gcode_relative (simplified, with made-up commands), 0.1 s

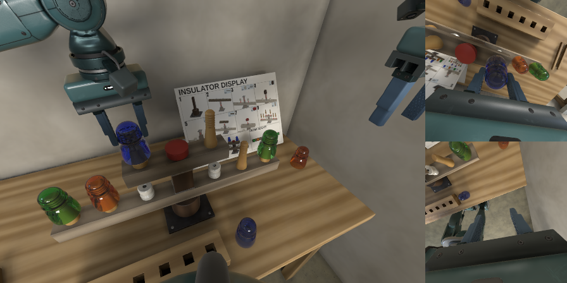R 372 -298 377, 1 0 -100, 24 -97 0, 59. L 401 163 313, 2 -1 -100, -47 88 -1, 46. Base. Head 0 40. Camera 114 0 535, 76 0 -64, 0 -100 0

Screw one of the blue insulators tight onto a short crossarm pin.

T2 G91 G1 X0.7 Y-0.3 Z-0.3 A0.5 B0.0 C-5.2 S37.3
